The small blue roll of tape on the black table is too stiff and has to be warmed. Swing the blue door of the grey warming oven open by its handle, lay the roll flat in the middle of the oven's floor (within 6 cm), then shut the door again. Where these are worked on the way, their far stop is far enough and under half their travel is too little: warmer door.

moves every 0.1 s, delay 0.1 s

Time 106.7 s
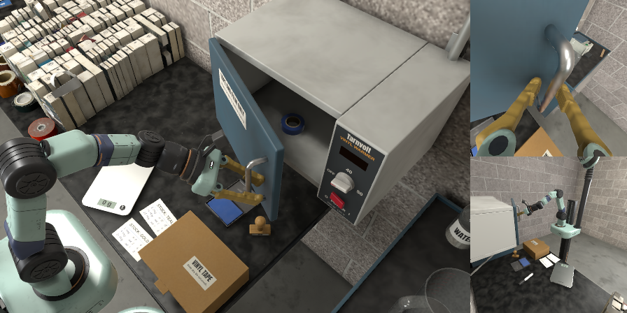C553 R507660355588545490489500401028e415610335

R544498523500490497500
R536497522500491497500
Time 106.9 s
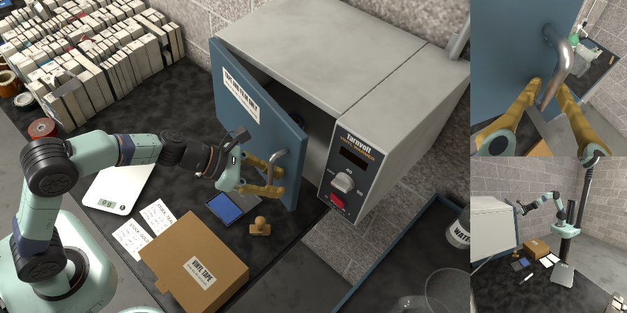C553 R517660359589545496496500400028e422614337

R529496520501493497500
R521496517501495497500
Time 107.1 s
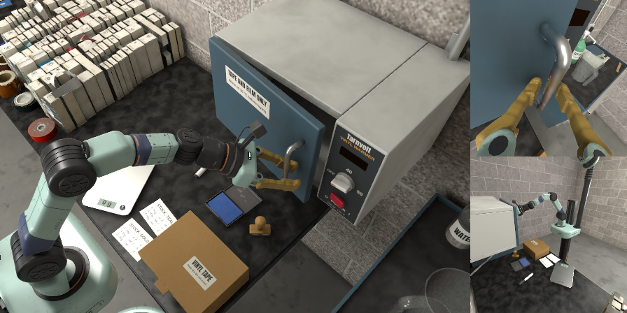C553 R524660363590544501501500400028e427617339

R515497513500496497500
R510497509500497498500
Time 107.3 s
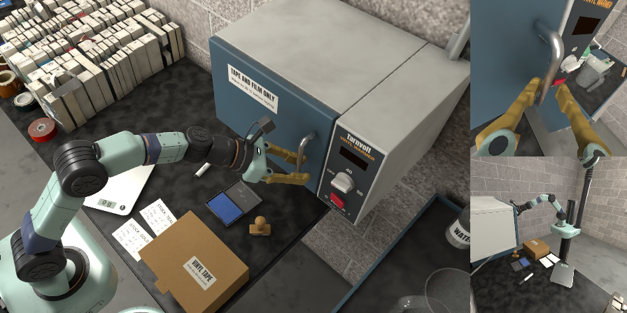C553 R528660366591542504504500400028e431620341

R506497506
R504498503500499499500
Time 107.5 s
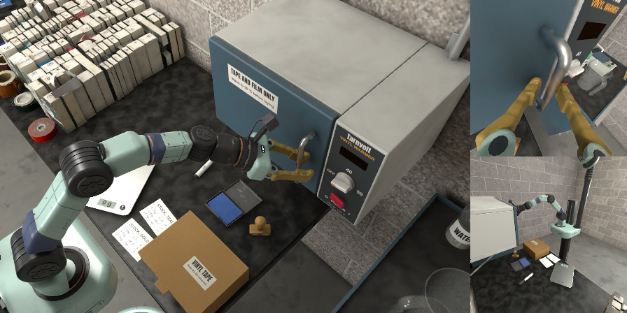C553 R530659368591541505506500400028e432621341

R502499502500499499500
hold
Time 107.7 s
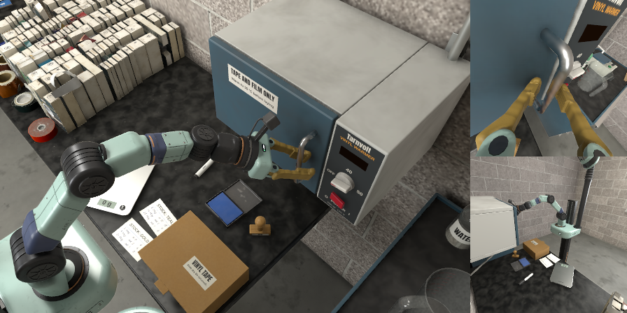C553 R530659368591541506506500400028e433622342

hold
R495497500500499501510
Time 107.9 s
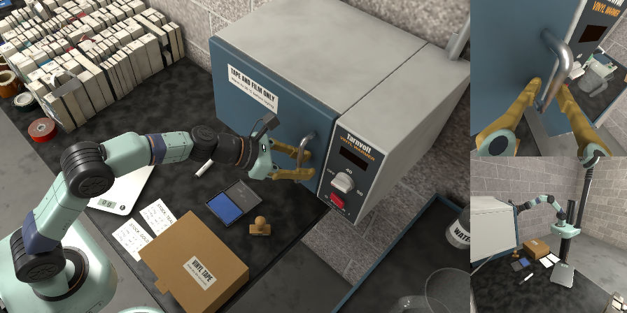C553 R530659368591541506507500400028e433622342

R487493498500499502531
R477490496500499503500
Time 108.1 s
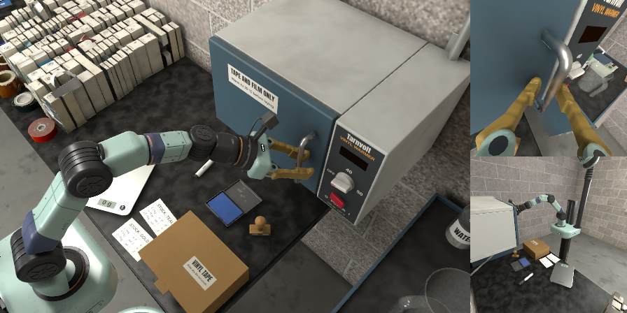C553 R529658368591542507508500400028e432621341

R470489494500498503540
R467488494499498503540
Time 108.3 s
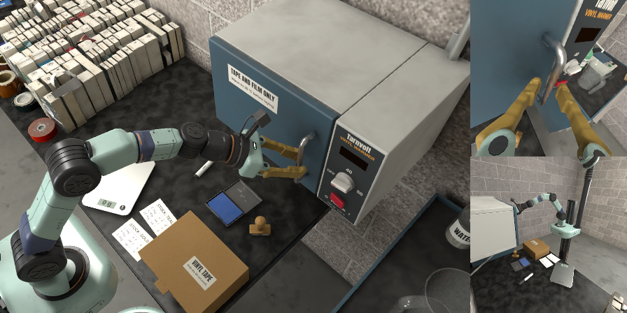C553 R523656368590543508509500400029e428618340

R468489495499498503540
R473492496500499503540
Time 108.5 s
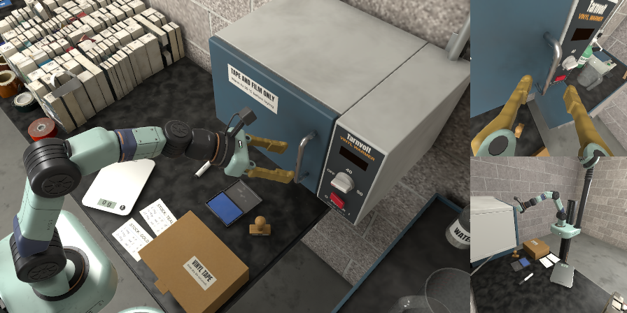C553 R516653367589545509510500401068e423614337

R479495497500499502532
R488498498
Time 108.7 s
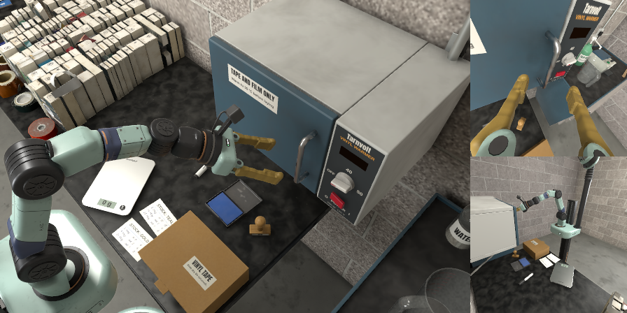C553 R511652366588546510511500401068e418611335

hold
hold
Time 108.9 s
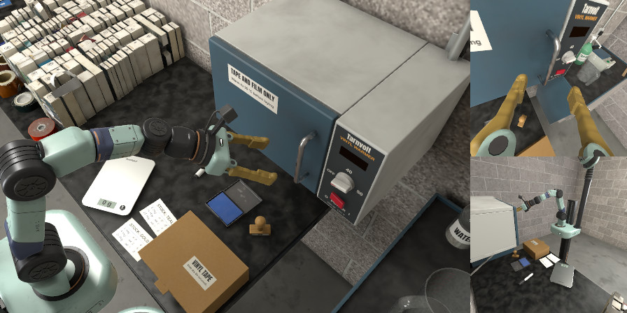C553 R509651366588547510512500401082e415610334

hold
hold
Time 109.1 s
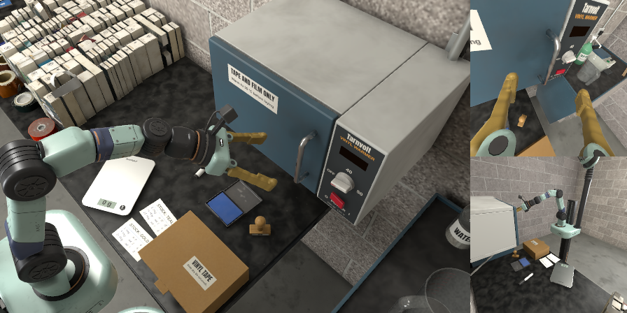C553 R509651366588547510512500401100e415610334

hold
hold
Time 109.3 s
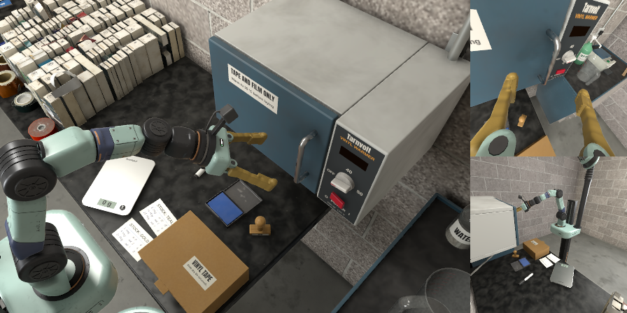C553 R509651366588547510511500401100e415610334

hold
hold
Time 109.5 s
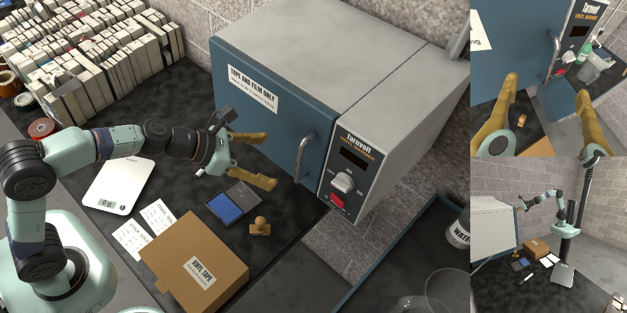C553 R509651366588547510511500401100e415610334

hold
hold
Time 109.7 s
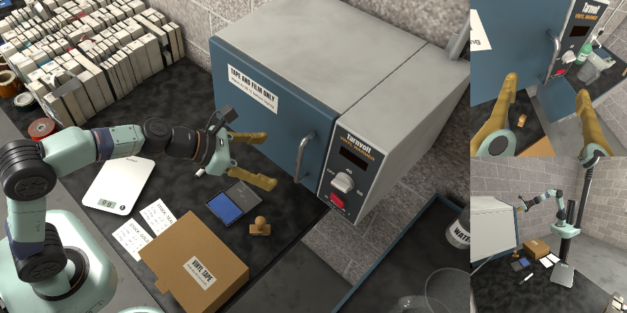C553 R509651366588547510511500401100e415610334

hold
hold
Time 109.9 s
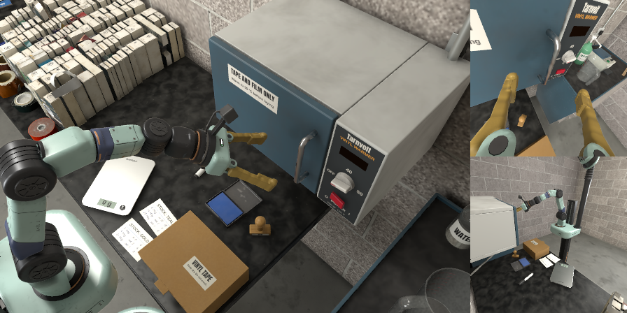C553 R509651366588547510511500401100e415610334

done
